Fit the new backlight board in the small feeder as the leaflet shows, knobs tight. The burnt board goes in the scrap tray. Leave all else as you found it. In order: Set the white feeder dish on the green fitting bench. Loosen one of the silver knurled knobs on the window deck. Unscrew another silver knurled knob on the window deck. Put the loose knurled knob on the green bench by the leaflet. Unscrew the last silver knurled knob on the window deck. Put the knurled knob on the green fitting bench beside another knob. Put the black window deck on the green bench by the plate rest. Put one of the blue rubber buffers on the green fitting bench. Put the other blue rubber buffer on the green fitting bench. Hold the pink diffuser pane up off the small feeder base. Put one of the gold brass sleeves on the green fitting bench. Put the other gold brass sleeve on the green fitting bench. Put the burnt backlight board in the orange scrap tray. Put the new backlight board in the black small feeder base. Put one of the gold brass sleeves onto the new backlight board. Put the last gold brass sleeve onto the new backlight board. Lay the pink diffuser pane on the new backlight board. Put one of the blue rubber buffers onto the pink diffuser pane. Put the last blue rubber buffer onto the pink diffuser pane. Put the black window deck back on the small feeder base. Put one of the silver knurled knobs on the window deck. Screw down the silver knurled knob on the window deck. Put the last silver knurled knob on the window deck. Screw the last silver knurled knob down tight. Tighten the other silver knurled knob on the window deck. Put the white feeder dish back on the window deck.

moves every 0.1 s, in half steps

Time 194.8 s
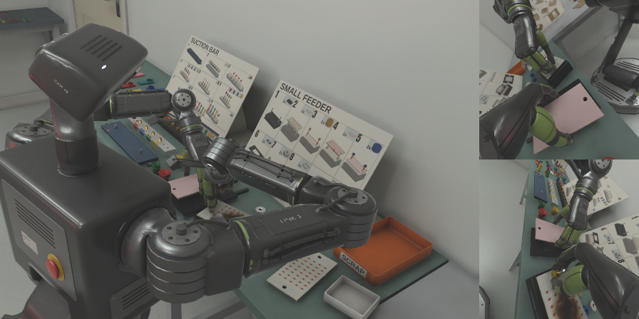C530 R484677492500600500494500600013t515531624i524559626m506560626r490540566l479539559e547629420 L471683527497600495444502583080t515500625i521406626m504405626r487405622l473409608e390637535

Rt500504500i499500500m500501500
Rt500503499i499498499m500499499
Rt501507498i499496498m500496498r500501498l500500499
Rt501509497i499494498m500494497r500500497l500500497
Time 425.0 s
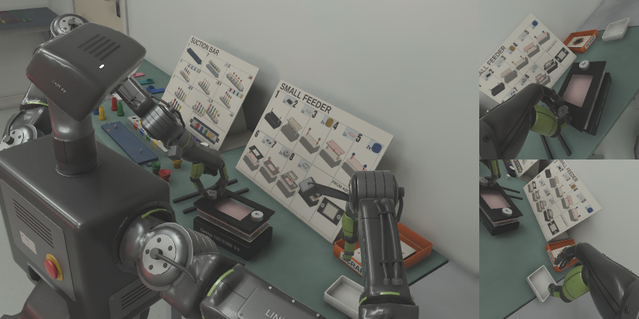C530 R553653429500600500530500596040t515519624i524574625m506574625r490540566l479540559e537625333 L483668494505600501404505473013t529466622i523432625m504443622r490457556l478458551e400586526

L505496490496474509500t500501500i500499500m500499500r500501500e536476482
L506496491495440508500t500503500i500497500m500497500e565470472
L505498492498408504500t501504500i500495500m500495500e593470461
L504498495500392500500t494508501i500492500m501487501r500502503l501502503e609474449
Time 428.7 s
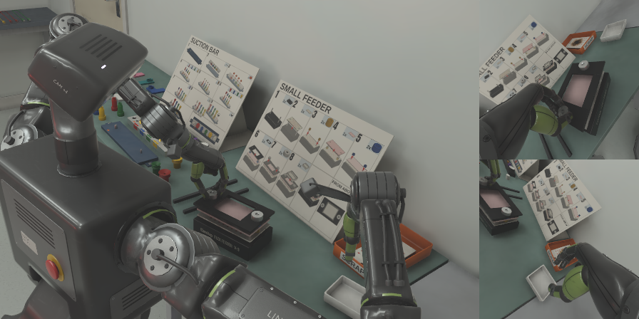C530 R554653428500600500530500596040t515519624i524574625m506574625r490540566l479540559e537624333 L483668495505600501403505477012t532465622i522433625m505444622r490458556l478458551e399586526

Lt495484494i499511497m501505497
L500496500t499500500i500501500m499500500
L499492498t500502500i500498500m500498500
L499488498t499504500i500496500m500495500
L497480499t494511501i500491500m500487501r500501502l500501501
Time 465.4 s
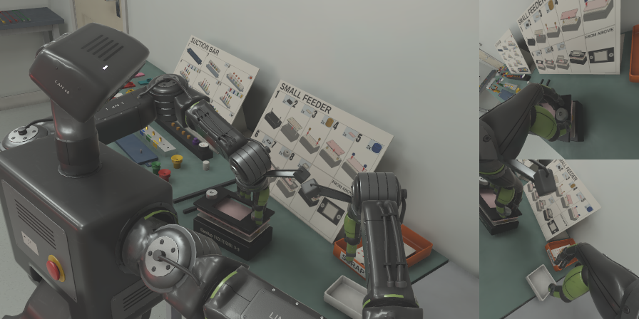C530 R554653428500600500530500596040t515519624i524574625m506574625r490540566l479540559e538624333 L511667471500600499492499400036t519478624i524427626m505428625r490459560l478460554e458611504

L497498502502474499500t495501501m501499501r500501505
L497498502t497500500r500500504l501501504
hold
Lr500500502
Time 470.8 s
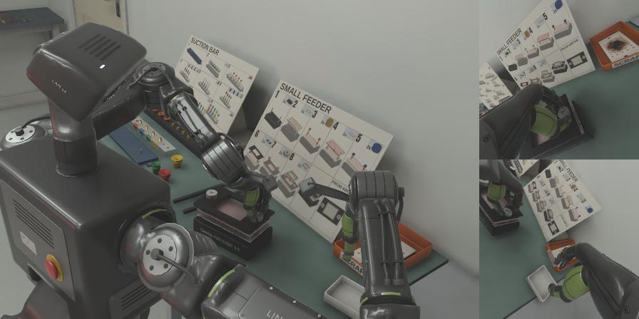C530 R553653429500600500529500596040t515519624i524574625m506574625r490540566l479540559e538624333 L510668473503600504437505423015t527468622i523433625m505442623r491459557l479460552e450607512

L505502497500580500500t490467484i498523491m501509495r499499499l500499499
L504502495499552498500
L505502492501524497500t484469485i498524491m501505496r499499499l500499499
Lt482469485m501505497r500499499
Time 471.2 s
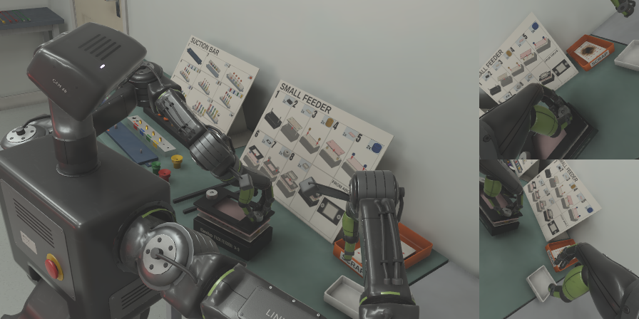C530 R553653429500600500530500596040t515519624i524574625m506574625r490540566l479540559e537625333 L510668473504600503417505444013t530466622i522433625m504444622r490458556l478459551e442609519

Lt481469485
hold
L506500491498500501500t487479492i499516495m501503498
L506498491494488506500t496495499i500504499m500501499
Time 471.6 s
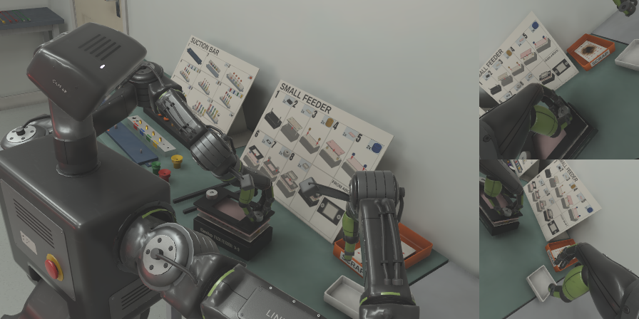C530 R553653429500600500530500596040t515519624i524574625m506574625r490540566l479540559e537625333 L510668473503600503419504442014t529466622i522432625m504443623r490458556l478458551e443609519

L507494493491466505500t500501500i500498500m500498500
L507494493492432503500t501503500i500496500m500496500
L504496495497404499500t500506500i500493500m500492500r500501501l500500501e565504438
L501496497500390500500t493508501m501489501r500500503l500501504e568504427
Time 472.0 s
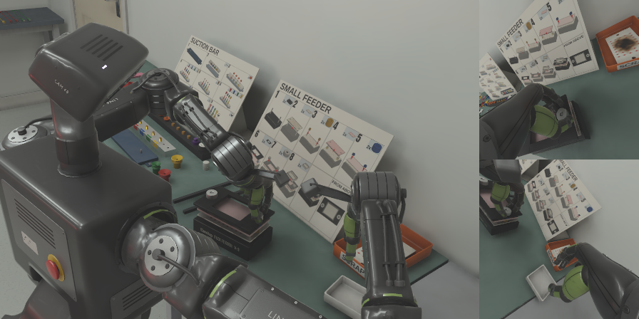C530 R554653428500600500530500596040t515519624i524574625m506574625r490540566l479540559e537624333 L511667472500600499461499408026t529472623i522427625m504435623r490458557l478459552e452610511

L497498499502400499500t489508501i501500500m501488501r500501504l500501503e554490431
L496498500502442499500t490505501i501502500m502493501r500501507l501502505
Lt493502501m502498501l500500503
L495496503500498500500m501501501r500501505l500500503
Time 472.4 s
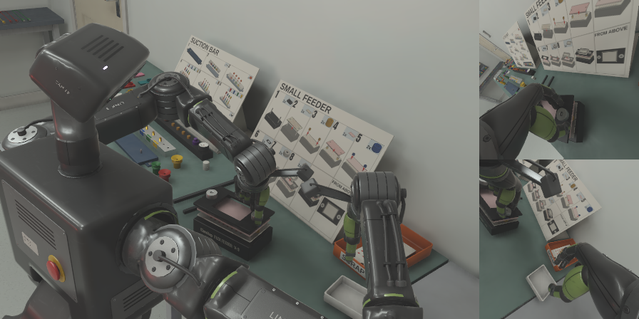C530 R554653428500600500530500596040t515519624i524574625m506574625r490540566l479540559e538624333 L511667472500600500496500400036t517479624i523428625m506427625r490459564l478460557e459609502

Lr500500502l500500502
Lt499500500r500500502
Lt499498500i500502500m500502500l501501502
L499502498504500500500t499488500i500511500m500512500
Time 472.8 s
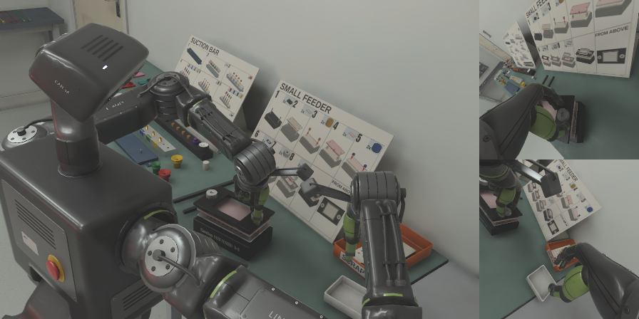C530 R554653428500600500530500596040t515519624i524574625m506574625r490540566l479540559e538624333 L511667472500600500496500400033t515477624i523429625m506429625r490460566l479461559e458609502

L501506497509500499500i500511500
L499506498509502499500t500492498i500503499m500504498r500500499l500500499
L497508499t502480493i499508497m500507495r500500497l500500498
Lt504467486i498515494m499515492l501500497
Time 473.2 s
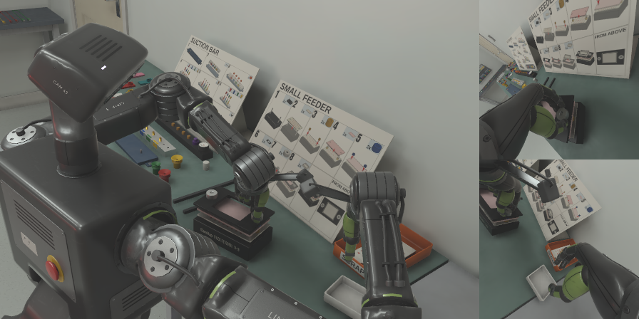C530 R554653428500600500530500596040t515519624i524574625m506574625r490540566l479540559e538624333 L511667471501600505495505400020t515470623i524434625m506435624r490460565l479461558e460609501

Lt504464484i497520493m499518492r500500497
L499506503501502502500m499518492r500500497l501499497
L499506503501506502500t504465484i497520493r500500497
L498506504500528500500r500500497l500500498
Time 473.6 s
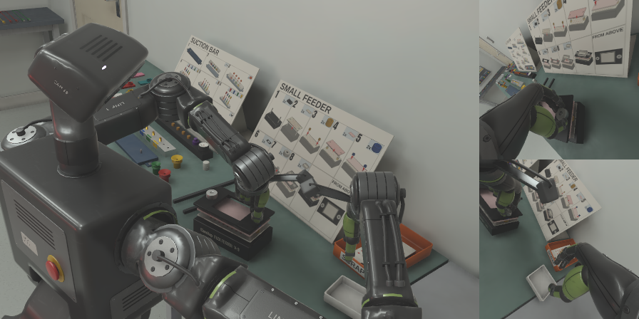C530 R554653428500600500530500596040t515519624i524574625m506574625r490540566l479540559e538624333 L511667471501600505491505400018t515469623i523435625m504436624r490460561l479460555e460609501

L498506504500558500500r500500497l500500498e472482531
L498506504503578501500e461492547
L500506500503586501500t499465484i498521492m502515493r500499497l500499498
L502506499500586500500t494465484m502513494e449516558
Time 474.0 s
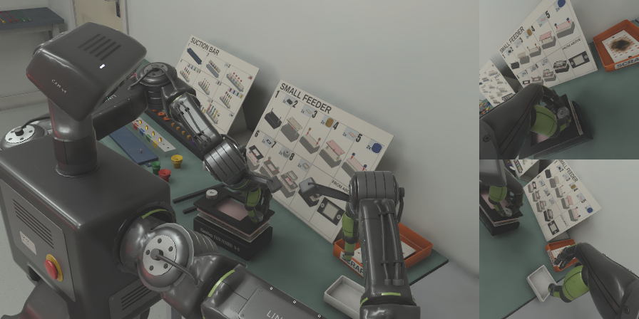C530 R553653428500600500529500596040t515519624i524574625m506574625r490540566l479540559e538624333 L510668472503600504441505420016t525467623i524433625m504440623r491459558l479460552e452607510

L504506500500586500500
L507506496500564500500t488467484i496524491m501510495r499499499l500499499
L507504493499530498500t484468485
Lt481468484m501506496r499499499
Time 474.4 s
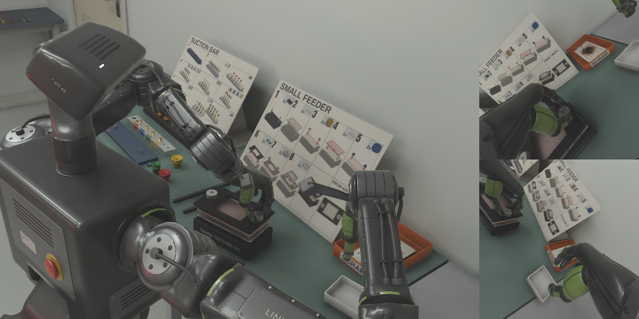C530 R553653429500600500530500596040t515519624i524574625m506574625r490540566l479540559e537625333 L510668473504600503418505444012t531466622i524433625m504444623r490458557l478459551e442609519

hold
Rt500498500i500503500m500503500 Lt496471487i497519494m501507496r500499499
Rt500486500i500515500m500515500 Lt495486496i499509498m501503498
Rt500476500i500523500m500524500 Lt500501500i501500500m500499500r500501500
Ri500520500 Lt499503500i501497500m500497500
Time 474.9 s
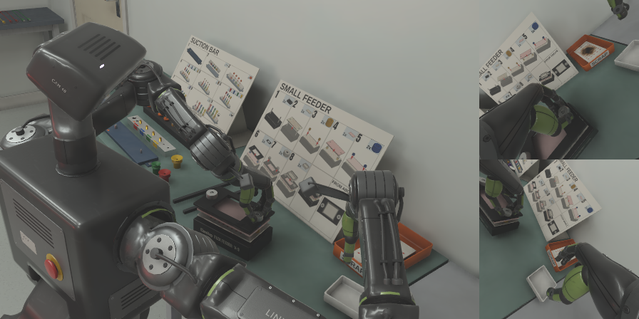C530 R553653429500600500530500596058t515511624i524583625m506583625r490540566l479540559e537624333 L510668473504600503417505444012t532466622i524433626m504444622r490457556l478459551e442609519

L507502489t499505500i500496500m500495500
Rm500503500 Lt493513502i500489500m500483502r500500503l500501501
Lt490516503i499493500m501482502r500501504l500502505
Lt487516502i500498499m502483501r500499505l500501504
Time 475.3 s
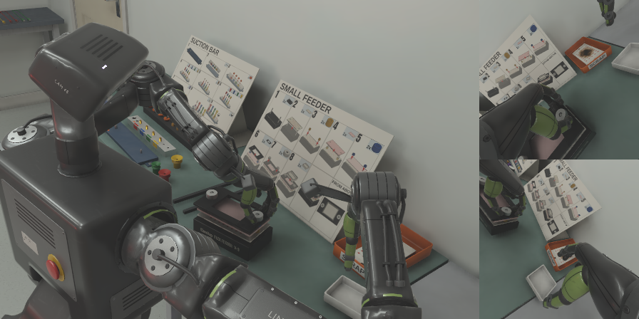C530 R554653428500600500530500596090t515495624i524599625m506599625r490540566l479540559e537624333 L512668472505600502417505445028t527471622i524425626m504433624r490459558l478459552e443609519

Lt485515502i500502500m502495501r500501505
Lt485513500i500502500m501501500r500501504l501500502
Lt488510500m501504500r500501503
L495498503t491507500r500500502l500500502
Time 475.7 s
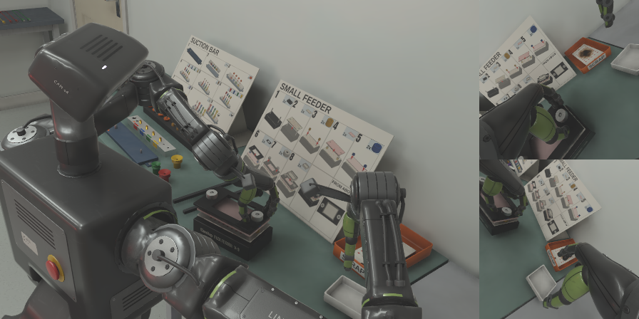C530 R554653428500600500530500596090t515494624i524599625m506599625r490540566l479540559e538624333 L512667472505600502417505445045t512485624i524425625m506425625r490460564l479460557e443609519

L497484502r500500502l500500502
L493458504t499500500
L485436509502502499500t506494500
R501498502500506500500 L465436527t508492500l500500501
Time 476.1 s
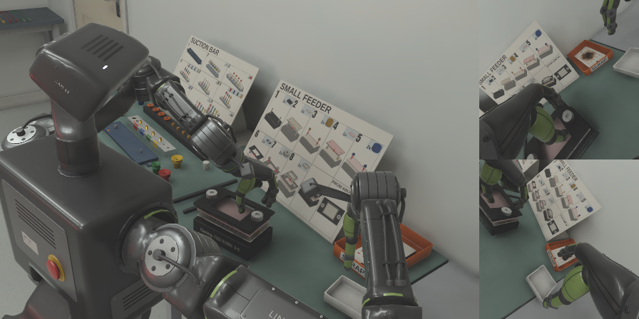C530 R554653428500600500530500596090t515494624i524599625m506599625r490540566l479540559e538624333 L510660473504600503416505446046t509487624i524426625m507426625r490460566l478460558e440605520

R507498503500518500500 L441450546498504501500e428474535
R514512508500532500500 L425470561499504503500
R521530511500546500500 L419488567499506503500l501501501
R521556511500546500500 L419498567498506501500
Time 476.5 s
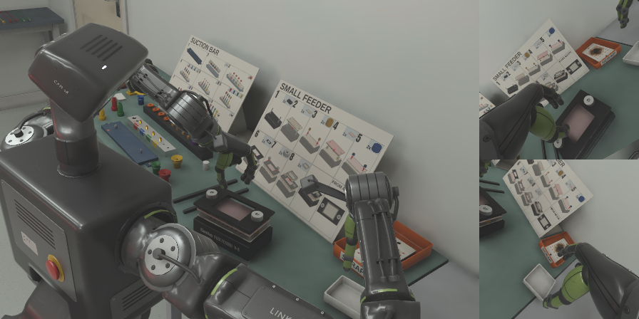C530 R557657430500600500550500587090t515494624i524599625m506599625r490540566l479540559e539623334 L496653485504600502414504448041t514481624i524426625m507426625r490460566l478461559e421602529

R517576508500536500500 L419500567498504501500
R510584505500524500500 L419498567499504503500e378514524
R504576502502512499500 L419498567499506503500
R500558500501504497500 L418498565499506503500
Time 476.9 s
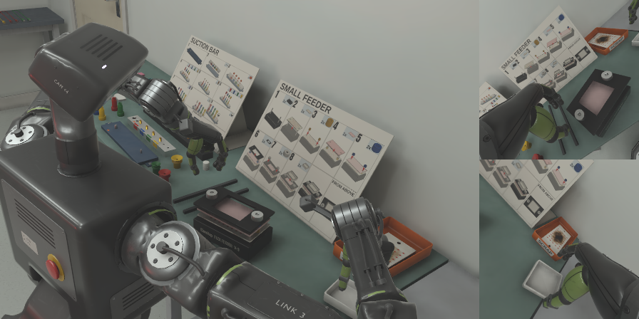C530 R560673431499600500566500575090t515494624i524599625m506599625r490540566l479540559e540623336 L479653499503600501412503452040t515481624i524426625m507426625r490460566l479461560e394607535

R499542498499502498500 L418498565499504503500
R498522501 L419498567499504503500
L419500567499506503500
L419500567498506501500
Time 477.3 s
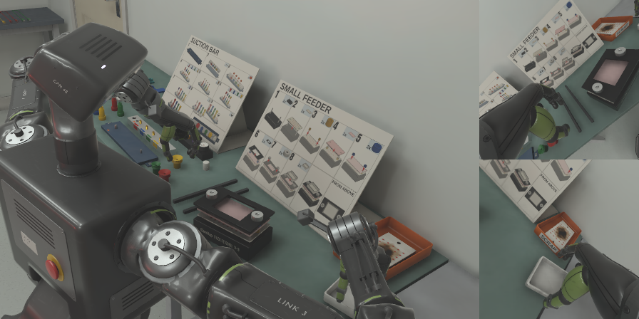C530 R560680431500600500566500575090t515494624i524599625m506599625r490540566l479540559e540624336 L464652512502600501411502454040t515481624i524426625m507426625r490460566l479461560e367614531

L419498567500506500500
L420498568501504502500
L420500568499504503500
L426500562499506503500
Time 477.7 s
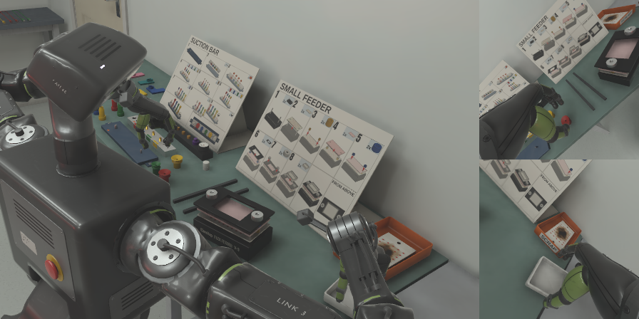C530 R560679431500600500566500575090t515494624i524599625m506599625r490540566l479540559e540624336 L446652526501600500409501458040t515481624i524426625m507426625r490460566l479461560e347621520

L431500556499506503500
L447500544
L463498532
L481498519501502502500
